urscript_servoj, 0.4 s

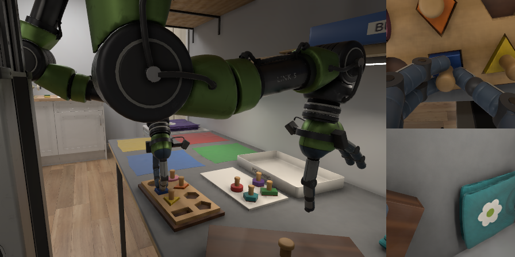R joints 0 -4 104 0 -112 0, 482 -221 947, 48 0 -88, 88 0 48, 126, tips 0 -75 146, 12 74 147, -12 74 147. L joints -12 -32 108 40 -77 83, 229 120 847, 2 1 -100, -16 -99 -2, 3, tips 0 10 145, 12 -9 147, -12 -12 146. Torso joints 787. Base. Camera 26 -508 1147, 43 88 -20, 90 -43 1
servoj([0.0000, -0.0670, 1.8201, -0.0007, -1.9520, 0.0001]) # right
rq_move(0) # right
set_thumb([0.000, -0.075, 0.146]) # right
set_index([0.012, 0.074, 0.147]) # right
set_middle([-0.012, 0.074, 0.147]) # right
servoj([-0.2164, -0.5507, 1.8826, 0.7010, -1.3383, 1.4505]) # left
rq_move(248) # left
set_thumb([0.000, 0.010, 0.145]) # left
set_index([0.012, -0.009, 0.147]) # left
set_middle([-0.012, -0.012, 0.146]) # left
set_torso([0.787])
set_base([0.000, 0.000, 0.0000])

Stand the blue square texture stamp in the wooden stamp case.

servoj([-0.2156, -0.5453, 1.8663, 0.7025, -1.3308, 1.4423]) # left
rq_move(255) # left
set_thumb([0.000, 0.003, 0.143]) # left
set_index([0.012, -0.003, 0.145]) # left
set_middle([-0.012, -0.006, 0.144]) # left
